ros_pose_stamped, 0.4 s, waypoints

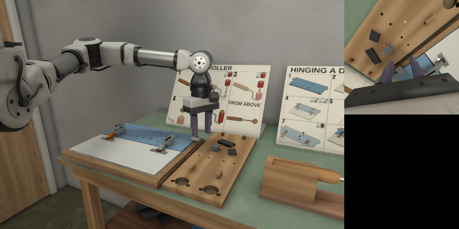R 696 -218 68, 0 0 -100, -88 48 0, 42. Base. Camera 65 -495 344, 81 50 -30, 51 -86 -4
pose: {position: {x: 0.6960, y: -0.2181, z: 0.0681}, orientation: {x: 0.511, y: -0.859, z: 0.001, w: 0.002}}
gripper: {position: 0.0420}
base: {forward: 0.0000, left: 0.0000, turn_left: 0.000}

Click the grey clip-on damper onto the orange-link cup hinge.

pose: {position: {x: 0.7166, y: -0.2600, z: 0.0460}, orientation: {x: 0.683, y: -0.731, z: 0.001, w: 0.000}}
base: {forward: -0.0002, left: -0.0001, turn_left: 0.000}
